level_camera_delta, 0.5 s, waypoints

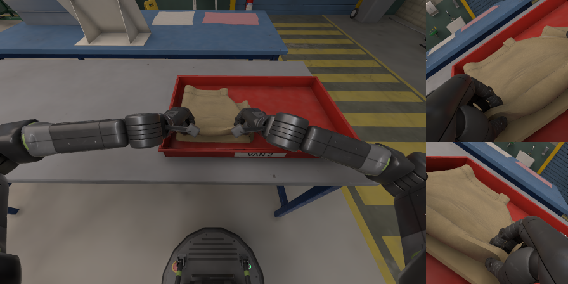R 97 419 349, -18 96 21, -12 -23 97, 2, tips 20 43 122, 27 60 126, 4 60 125, -13 54 120, -27 55 110. L -83 420 352, 19 96 20, -15 23 -96, 2, tips 18 -43 122, 23 -60 126, 3 -59 126, -12 -54 122, -27 -54 110. Base. Head 0 46. Camera 463, 0 82 58, 100 0 0

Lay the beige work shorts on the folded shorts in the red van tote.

R500502497500500500503t494491502i494500499m499501500r501507501l500508500 L500502495500500500504t497509502i498501499m501499499r500493500l500495499 B500500500
